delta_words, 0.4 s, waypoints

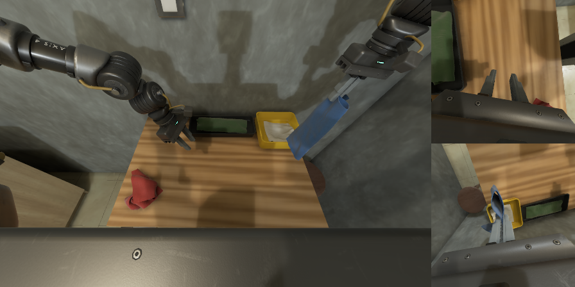R 339 264 348, -14 99 0, -99 -14 1, 3. L -98 448 315, 42 90 -9, -33 6 -94, 30. Base. Head 0 55. Camera 603, 0 82 57, 100 0 0

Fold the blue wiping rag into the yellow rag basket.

R right 0 tipaway 0 close 3 L right 0 tipaway 0 B500500500 E503499
